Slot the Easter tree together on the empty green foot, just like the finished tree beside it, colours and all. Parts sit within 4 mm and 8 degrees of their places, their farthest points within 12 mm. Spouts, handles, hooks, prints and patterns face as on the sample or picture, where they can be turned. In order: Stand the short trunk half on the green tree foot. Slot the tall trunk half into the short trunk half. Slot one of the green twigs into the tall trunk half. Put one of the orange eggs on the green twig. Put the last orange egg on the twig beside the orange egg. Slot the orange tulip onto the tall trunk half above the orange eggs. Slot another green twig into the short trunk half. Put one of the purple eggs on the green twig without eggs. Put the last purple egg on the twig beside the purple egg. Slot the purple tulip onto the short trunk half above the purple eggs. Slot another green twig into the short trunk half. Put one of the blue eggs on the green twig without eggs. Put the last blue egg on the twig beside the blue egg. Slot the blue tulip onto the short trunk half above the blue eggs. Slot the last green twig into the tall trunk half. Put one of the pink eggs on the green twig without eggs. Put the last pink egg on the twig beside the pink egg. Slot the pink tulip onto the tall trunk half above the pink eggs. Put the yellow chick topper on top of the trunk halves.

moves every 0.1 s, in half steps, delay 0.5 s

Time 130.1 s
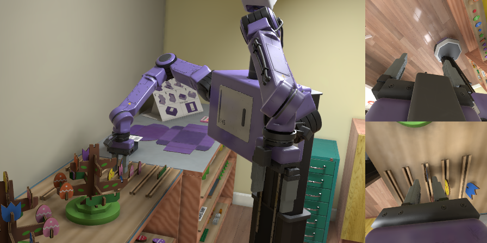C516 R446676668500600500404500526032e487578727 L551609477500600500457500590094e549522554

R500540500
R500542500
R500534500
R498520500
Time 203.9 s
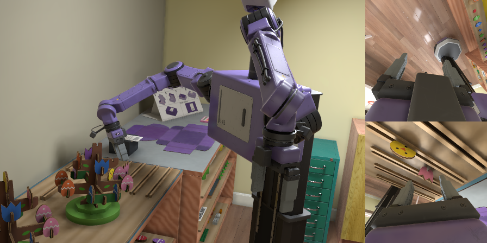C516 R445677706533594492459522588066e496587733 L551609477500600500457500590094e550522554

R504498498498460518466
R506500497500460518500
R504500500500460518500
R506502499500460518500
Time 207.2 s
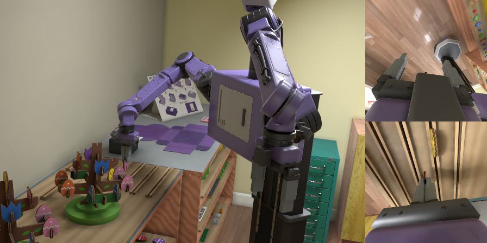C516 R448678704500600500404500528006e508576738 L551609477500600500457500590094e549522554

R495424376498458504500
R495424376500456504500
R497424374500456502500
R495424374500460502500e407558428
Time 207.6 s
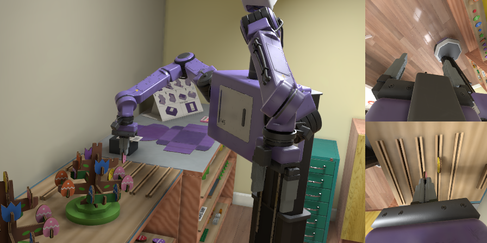C516 R447663685499600500401499513006e506577737 L551609477500600500457500590094e549522554

R495426376500464502500e406548412
R496430382500468502500e414532407
R497442398500476502500
R499460418500484502500
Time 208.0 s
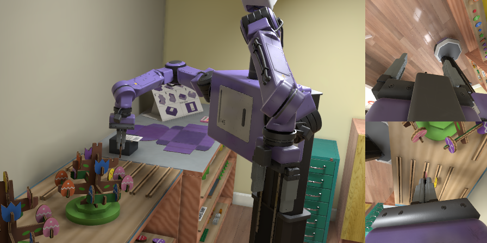C516 R446649661497600499401497486006e494586732 L551609477500600500457500590094e549522554

R499490442498490502500
R501514464498494502500
R500524482
R499520494
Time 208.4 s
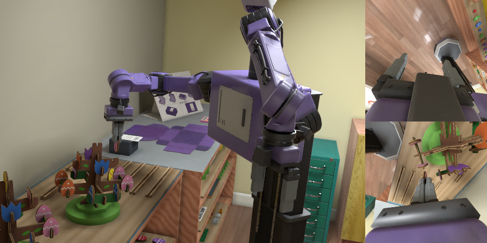C516 R445634638496600499408496462006e476595716 L551609477500600500457500590094e550522554

R500512500
hold
hold
R500500500
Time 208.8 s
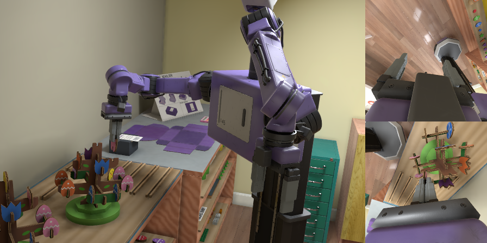C516 R445631625495600498411495454006e469596705 L551609477500600500457500590094e549522554

hold
hold
R500508498
R502516498502498498500
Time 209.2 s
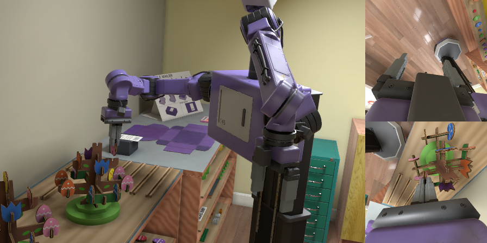C516 R445634625495600498411494454006e469597705 L551609477500600500457500590094e550522554

R502520498
R500520500
R498518500
R498518500
R500518500
R500518500
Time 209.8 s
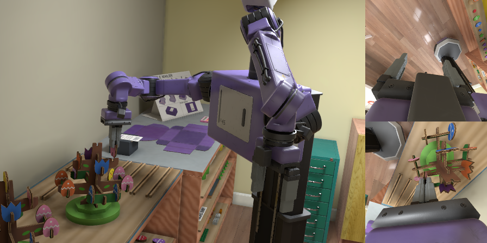C516 R445636624495600498412495454006e469597705 L551609477500600500457500590094e550522554

R498520498
R496520498
R496520498500500498500
R492518499500502496500e499512492
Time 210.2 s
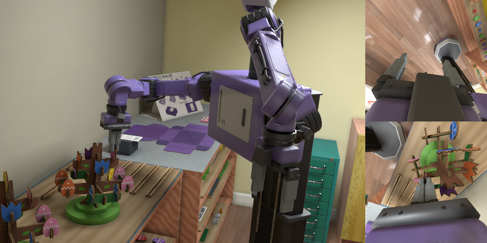C516 R445639624496600499412495453006e469599705 L551609477500600500457500590094e550522554

R488514495502502496500e497514490
R485510493503500494500
R486508495503500494500
R488508495
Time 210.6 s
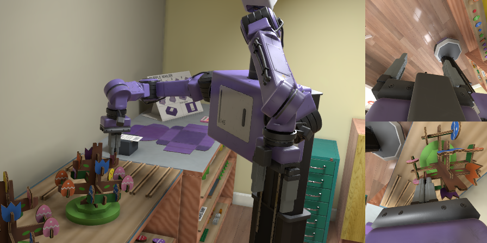C516 R445642624496600499412496453006e469600705 L551609477500600500457500590094e550522554

hold
hold
R496506500500500500500
R498502502
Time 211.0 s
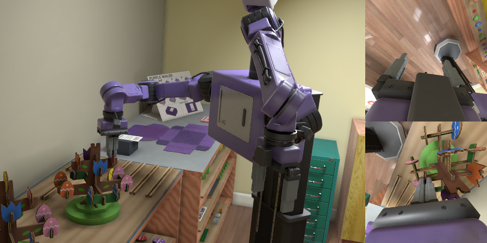C516 R443644623499600500411499454006e469601703 L551609477500600500457500590094e550522554

hold
hold
hold
R500502500500500500518
hold
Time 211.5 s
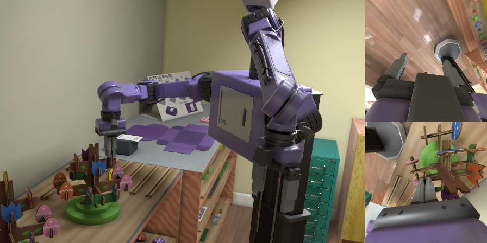C516 R442643623501600500411501454006e468601701 L552609477500600500457500590094e550522554

hold
hold
R500496500
R500482500
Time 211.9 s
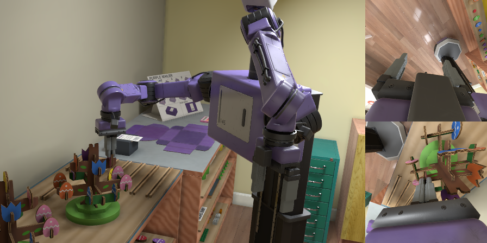C516 R442643623501600500411501454006e468601701 L551609477500600500457500590094e550522554

R500466502
R499450510500504500500
R496442524500506500508
R493466557500514500500
R490498587500520500500
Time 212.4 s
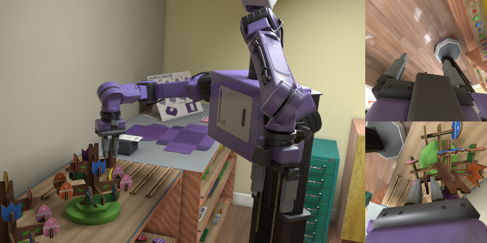C516 R442644623501600500411501454024e468601701 L551609477500600500457500590094e550522554

R486530618500530500500
R485546632500538500500
R484552638500544500500
R484554638502546500500
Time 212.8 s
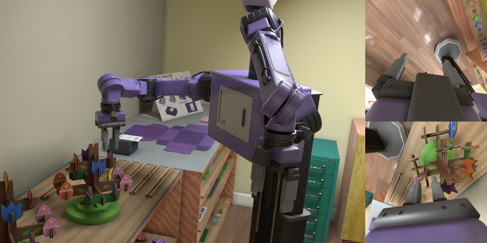C516 R442635625501600500410501456032e468597703 L551609477500600500457500590094e550522554

R484556634502548500500
R485558626502546500500
R487558608500538500500
R490556587500530500500
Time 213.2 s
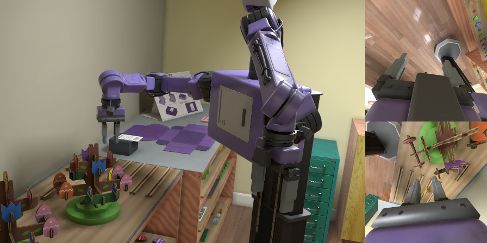C516 R439638644501600500404500472032e478594718 L551609477500600500457500590094e550522554

R492558567500524500500
R495560553500520502500
R495566539502516502500
R498570528502512500500
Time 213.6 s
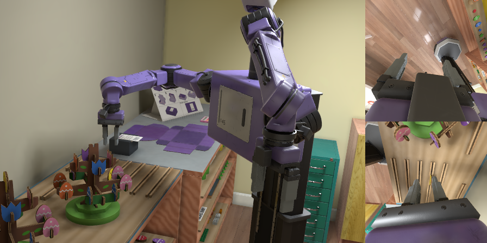C516 R436649670501600500400501503032e492587731 L551609477500600500457500590094e550522554

R499572516500508500500
R499568506
R500550500
R500530500
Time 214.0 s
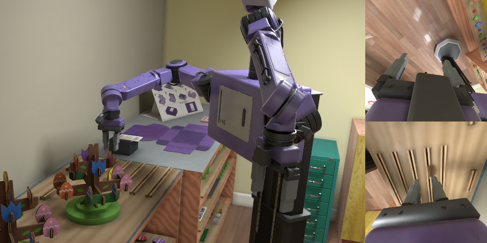C516 R434660684501600500402501520032e498584734 L551609477500600500457500590094e550522554

R500512500
hold
hold
hold
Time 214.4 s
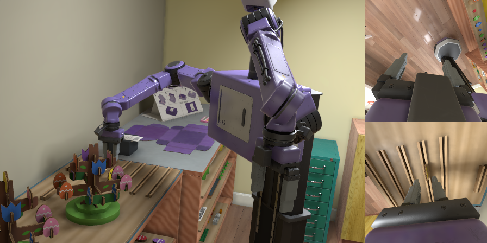C516 R434674688501600500403501526032e496586733 L551609477500600500457500590094e550522554

R500510498
R502524498500502500500
R502536498
R500540500
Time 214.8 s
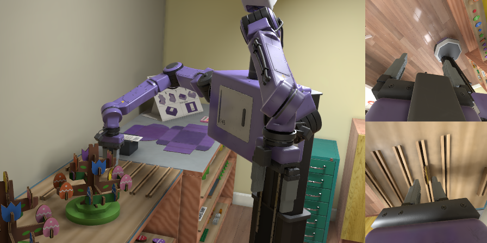C516 R434678688500600500403500526032e495587733 L551609477500600500457500590094e550522554

R500532500
R500520500
hold
R502502500500500500468
hold
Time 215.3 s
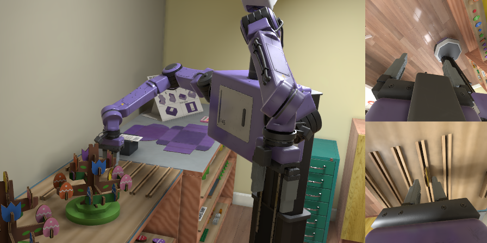C516 R434681687500600500404500527032e494589732 L551609477500600500457500590094e550522554

hold
hold
R500498500
R500486500
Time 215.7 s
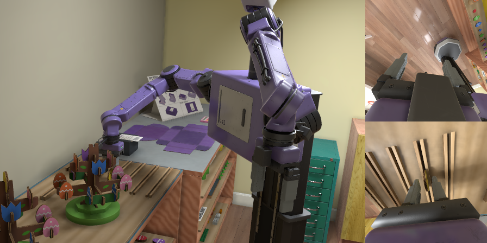C516 R434686687500600500404500527032e493590731 L551609477500600500457500590094e550522554

R500466498
R499432494500496500500
R499404484500492500500
R496388458500486500500
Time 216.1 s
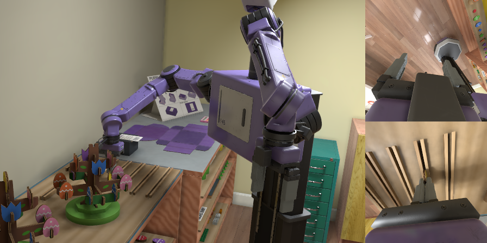C516 R434686687500600500404500527006e493590731 L551609477500600500457500590094e550522554

R496388430500478500500
R492394406502472500500
R491402392502466500500
R492408386500464500500
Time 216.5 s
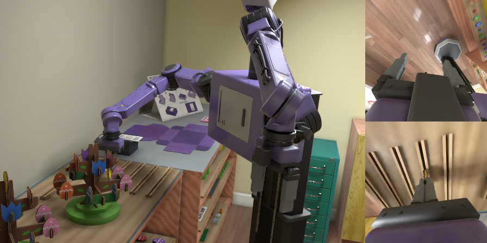C516 R434680687500600500404500526006e494588732 L551609477500600500457500590094e550522554

R492410384500462500500e433528446
R492410386500460500500
R492412386500460498500
R490410386500462500500
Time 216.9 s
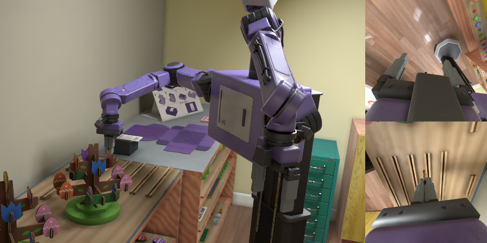C516 R433659676499600500401499514006e494587732 L551609477500600500457500590094e549522554

R492410386500464500500
R492412388500466500500
R493416392500470500500
R494430406500478500500
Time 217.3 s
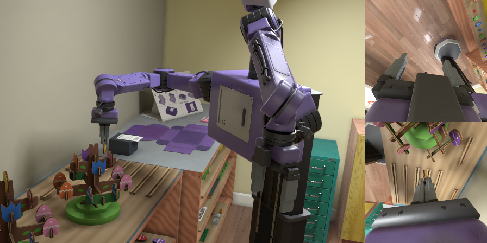C516 R432642654500600501401500489006e481592722 L551609477500600500457500590094e549522554

R496450426498486502500
R498484450498492502500
R497512468
R499524484500498500500
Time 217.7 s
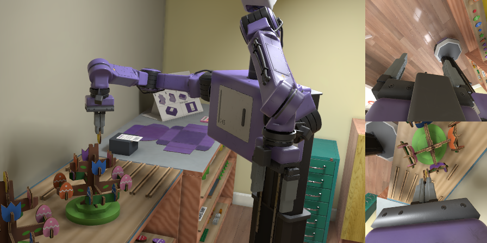C516 R430625633500600501406500466006e468589705 L551609477500600500457500590094e549522554

R497520494
R498510500
hold
R502502500
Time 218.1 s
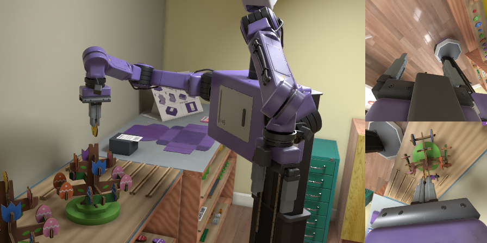C516 R429615618499600501411500455006e462583692 L551609476500600500457500590094e549522554

hold
hold
hold
R500506502
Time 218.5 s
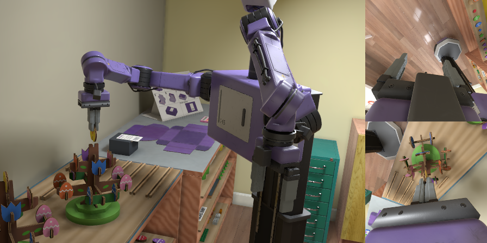C516 R429618616499600501411500454006e461585690 L551609477500600500457500590094e550522554

R502514502
R502518502
R500518500
R500516500
R500518500e500516498
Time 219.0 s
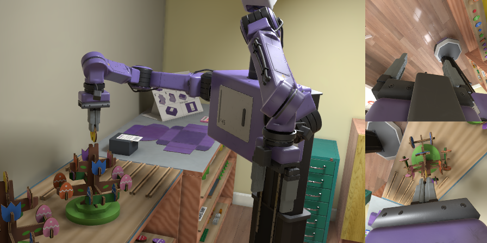C516 R429619616499600501411500454006e461585690 L551609477500600500457500590094e550522554

R500516500
R500518500
R500520500
R500520500
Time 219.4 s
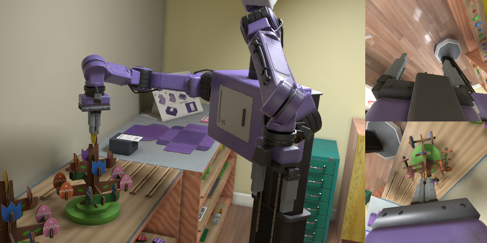C516 R429622616499600501411500454006e462586691 L551609477500600500457500590094e550522554

R500520500
R500520500500500498500
R500518502
R498516502
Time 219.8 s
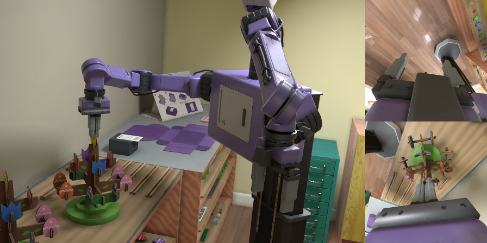C516 R429624616499600501411500454006e462589691 L551609477500600500457500590094e550522554

hold
hold
R498508500
R498502500
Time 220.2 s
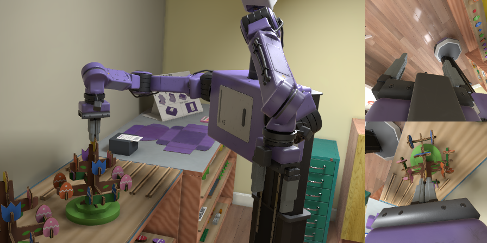C516 R429628616499600501411500454006e462590691 L551609477500600500457500590094e550522554

hold
hold
hold
R502502502500500500525
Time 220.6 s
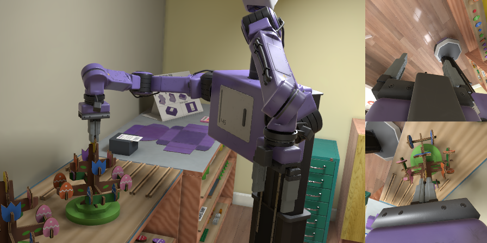C516 R429628616499600500411500454006e462591691 L552609477500600500457500590094e550522554

hold
R500500500
hold
R500496500
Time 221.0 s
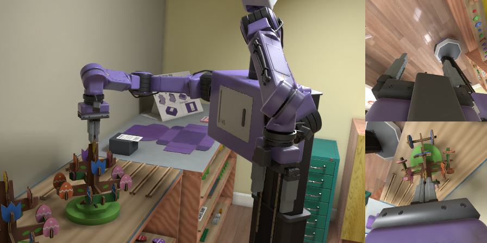C516 R429628616500600500411500454006e462591691 L551609477500600500457500590094e550522554

R500484500
R502468502500500500530
R509446509
R522434522
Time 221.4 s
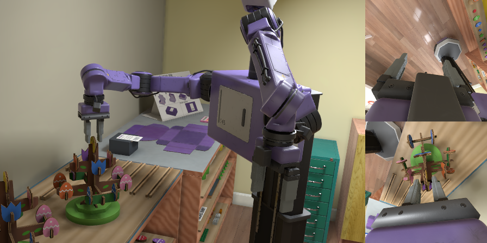C516 R429628616500600500411500454031e462591691 L551609477500600500457500590094e550522554

R546436546
R566450568e528486568
R569466572
R558476561
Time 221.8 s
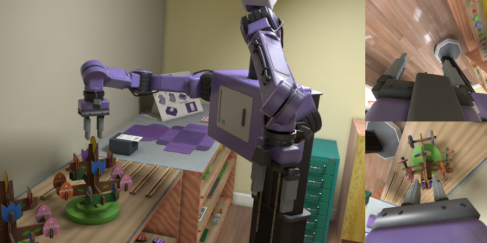C516 R429625616500600500411500454048e462589691 L551609477500600500457500590094e550522554

R538486539
R522492520
R509498507
hold
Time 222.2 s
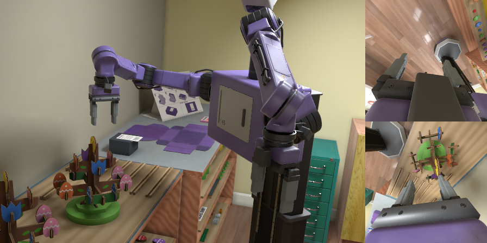C516 R438614625500600500411500454061e465584699 L551609477500600500457500590094e550522554

hold
hold
hold
hold
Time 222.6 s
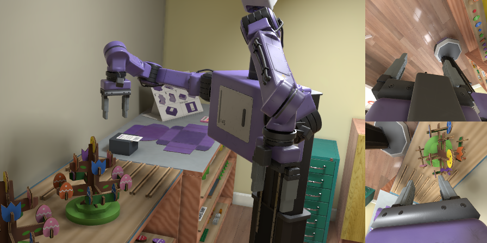C516 R445611632500600500411500454061e469583708 L551609477500600500457500590094e550522554

hold
hold
hold
hold
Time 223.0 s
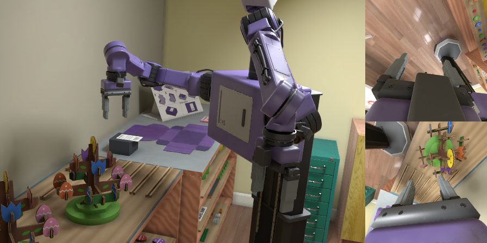C516 R445611633500600500411500454061e470583708 L551609477500600500457500590094e550522554

hold
hold
hold
hold
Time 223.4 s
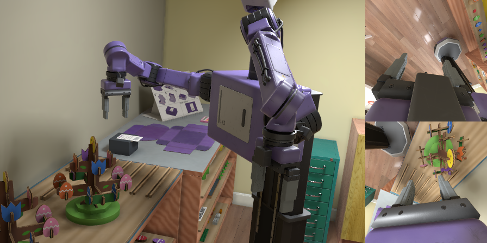C516 R445611633500600500411500454061e470583708 L551609477500600500457500590094e550522554

hold
hold
hold
hold
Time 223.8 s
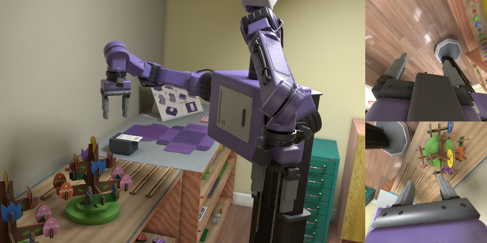C516 R445611633500600500411500454061e470583708 L551609477500600500457500590094e550522554

done
